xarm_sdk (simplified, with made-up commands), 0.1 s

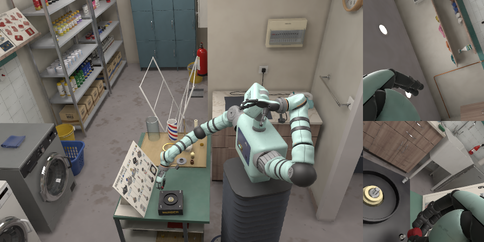R 530 -143 968, -1 0 -100, 71 71 -1, 8, tips 13 28 104, 20 49 105, 6 49 105. L 156 258 1711, 81 55 -21, -58 69 -44, 81, tips 13 10 103, 18 -89 104, 3 -90 105. Base. Camera 545 1124 2340, -11 -81 -57, -98 17 -6
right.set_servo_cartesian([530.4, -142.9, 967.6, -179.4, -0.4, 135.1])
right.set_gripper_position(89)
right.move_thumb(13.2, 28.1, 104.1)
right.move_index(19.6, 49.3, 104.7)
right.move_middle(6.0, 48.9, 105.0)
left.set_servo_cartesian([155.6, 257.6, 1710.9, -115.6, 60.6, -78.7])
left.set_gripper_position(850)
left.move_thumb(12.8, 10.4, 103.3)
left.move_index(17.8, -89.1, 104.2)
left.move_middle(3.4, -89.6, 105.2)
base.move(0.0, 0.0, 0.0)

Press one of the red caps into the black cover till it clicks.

right.set_servo_cartesian([535.8, -137.3, 961.1, -179.8, -0.1, 134.9])
right.set_gripper_position(0)
right.move_thumb(14.0, 40.7, 100.3)
right.move_index(18.5, 43.4, 102.7)
right.move_middle(5.4, 42.0, 102.0)
left.set_servo_cartesian([155.3, 257.8, 1711.0, -115.3, 60.6, -78.5])
left.move_thumb(12.7, 10.3, 103.3)
left.move_index(17.8, -89.0, 104.3)
base.move(0.0, 0.1, 0.0)
